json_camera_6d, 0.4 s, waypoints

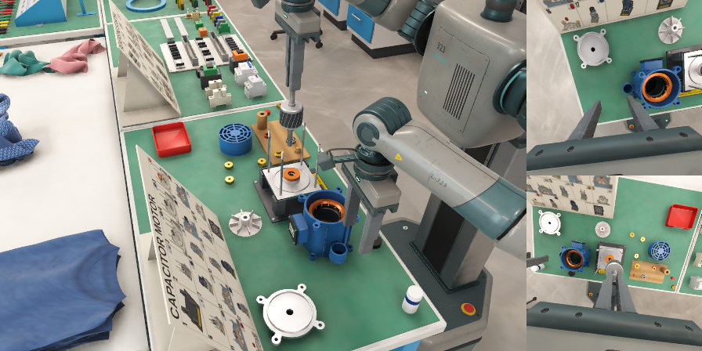R 66 -205 959, 0 75 66, -32 -62 71, 10. L 185 114 850, 0 75 66, -27 -64 72, 62. Base. Camera 1621, 0 -75 -66
{"right": {"position": [0.066, -0.205, 0.959], "rotation": [-0.947, 0.210, -0.243, -0.321, -0.624, 0.712], "gripper": 0.010}, "left": {"position": [0.185, 0.114, 0.850], "rotation": [-0.962, 0.179, -0.208, -0.274, -0.637, 0.720], "gripper": 0.062}, "base": [0.000, 0.000, 0.000]}

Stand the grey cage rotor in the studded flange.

{"right": {"position": [0.074, -0.142, 0.982], "rotation": [-0.947, 0.209, -0.244, -0.321, -0.622, 0.714], "gripper": 0.000}, "left": {"position": [0.185, 0.113, 0.850], "rotation": [-0.962, 0.178, -0.208, -0.274, -0.637, 0.720], "gripper": 0.062}, "base": [0.000, 0.000, 0.000]}
